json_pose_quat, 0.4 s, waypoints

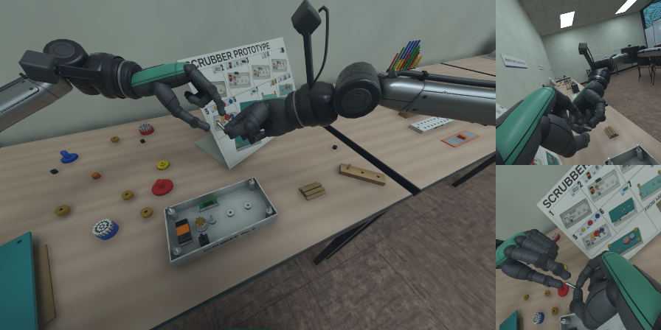R 514 48 180, -27 87 -41, 93 12 -36, 0, tips 18 38 106, 19 54 108, 7 44 64, -10 43 57, -22 41 52. L 523 68 211, -21 -66 -72, -32 75 -58, 14, tips 15 -27 124, 15 -67 125, 7 -43 74, -10 -40 66, -21 -39 59. Base. Head 0 26. Camera 243 0 372, 69 0 -72, 0 -100 0
{"right": {"position": [0.514, 0.048, 0.180], "rotation": [0.494, -0.624, -0.561, -0.229], "gripper": 0.000, "thumb": [0.018, 0.038, 0.106], "index": [0.019, 0.054, 0.108], "middle": [0.007, 0.044, 0.064], "ring": [-0.010, 0.043, 0.057], "little": [-0.022, 0.041, 0.052]}, "left": {"position": [0.523, 0.068, 0.211], "rotation": [0.156, 0.117, -0.921, 0.337], "gripper": 0.014, "thumb": [0.015, -0.027, 0.124], "index": [0.015, -0.067, 0.125], "middle": [0.007, -0.043, 0.074], "ring": [-0.010, -0.040, 0.066], "little": [-0.021, -0.039, 0.059]}, "base": [0.000, 0.000, 0.000], "head": [0.000, 0.448]}

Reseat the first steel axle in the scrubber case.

{"right": {"position": [0.513, 0.048, 0.180], "thumb": [0.018, 0.041, 0.105], "index": [0.020, 0.050, 0.105], "middle": [0.007, 0.045, 0.064], "ring": [-0.010, 0.042, 0.057], "little": [-0.021, 0.041, 0.053]}, "left": {"position": [0.523, 0.067, 0.204], "rotation": [0.162, 0.113, -0.919, 0.342], "gripper": 0.013, "index": [0.015, -0.068, 0.125], "middle": [0.006, -0.043, 0.073], "ring": [-0.010, -0.040, 0.065]}}
